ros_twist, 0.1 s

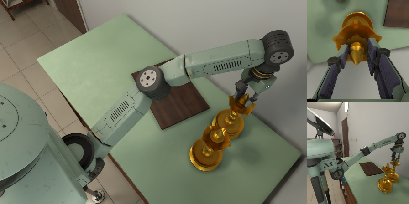R 798 -211 245, 0 0 -100, 22 98 0, 35. Base. Camera 278 -313 901, 34 40 -85, 75 -66 -1

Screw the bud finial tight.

twist: {linear: {x: -0.004, y: 0.004, z: 0.000}, angular: {x: -0.01, y: 0.08, z: 2.11}}
gripper: {position: 0.035}
cmd_vel: {linear: {x: 0.000, y: 0.000}, angular: {z: 0.00}}
